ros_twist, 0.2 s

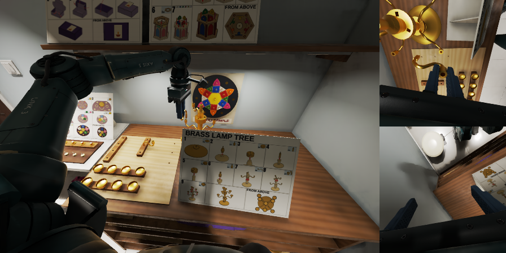R 349 -401 416, -1 0 -100, 0 100 0, 110. L 511 265 293, 0 1 -100, -100 -9 0, 15. Base. Head 25 35. Camera 109 37 554, 74 35 -57, 42 -91 0

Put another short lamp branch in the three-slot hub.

right_twist: {linear: {x: 0.000, y: 0.000, z: 0.000}, angular: {x: 0.00, y: 0.00, z: 0.00}}
right_gripper: {position: 0.110}
left_twist: {linear: {x: 0.068, y: -0.097, z: 0.062}, angular: {x: -0.02, y: 0.00, z: -0.92}}
left_gripper: {position: 0.000}
cmd_vel: {linear: {x: 0.000, y: 0.000}, angular: {z: 0.00}}
head: {pan: 0.00, tilt: 0.00}
